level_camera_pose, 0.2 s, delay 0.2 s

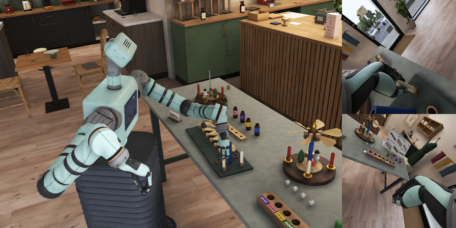R -143 617 736, 0 100 1, 96 0 -27, 0, tips 12 36 104, 18 44 105, 3 41 105. L 162 843 1186, 0 100 0, -17 0 98, 6, tips 13 -29 105, 19 -49 105, 4 -45 105. Base. Camera 928, -4 45 89, 100 10 0
R464654434500600501596500473000t500500500i500500500m500500500 L541711547500600500483500598006t500500500i500500500m500500500 B500500500

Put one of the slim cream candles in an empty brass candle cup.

Rt500504499i500498499m500499499 L532699556500600500470500595000t502486495i498511496m500503499
